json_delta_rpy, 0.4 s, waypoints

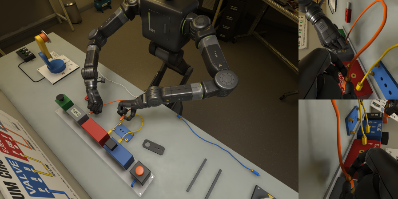R 638 -28 45, 73 2 -69, -3 100 0, 2, tips 19 35 107, 19 60 108, 6 45 62, -10 43 56, -22 42 50. L 569 162 104, 71 0 -71, -1 100 0, 2, tips 18 -35 106, 18 -60 108, 7 -45 63, -11 -43 56, -22 -42 50. Base. Camera 753 505 796, -43 -37 -82, -64 77 -1

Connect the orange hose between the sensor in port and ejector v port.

{"right": {"position": {"x": 9.4, "y": 1.0, "z": -0.7}, "rotation": {"roll": 0.2, "pitch": 1.7, "yaw": 1.6}, "grip": 0.00, "thumb": {"thumb_x": 1.2, "thumb_y": 10.7, "thumb_z": -5.8}, "index": {"index_x": 1.8, "index_y": -10.0, "index_z": -5.9}, "middle": {"middle_x": 0.0, "middle_y": -0.1, "middle_z": 0.0}, "ring": {"ring_x": -0.1, "ring_y": 0.0, "ring_z": -0.1}, "little": {"little_x": 0.5, "little_y": 0.0, "little_z": 0.2}}, "left": {"position": {"x": 0.1, "y": 0.1, "z": 0.0}, "grip": 0.00, "thumb": {"thumb_x": 1.1, "thumb_y": -11.2, "thumb_z": -6.1}, "index": {"index_x": 1.8, "index_y": 10.8, "index_z": -5.7}, "middle": {"middle_x": 0.0, "middle_y": 0.0, "middle_z": 0.1}, "ring": {"ring_x": 0.5, "ring_y": 0.3, "ring_z": -0.3}, "little": {"little_x": 0.5, "little_y": 0.4, "little_z": 0.4}}, "base": {"forward": 0.0, "left": -0.1, "turn_left": 0.0}}
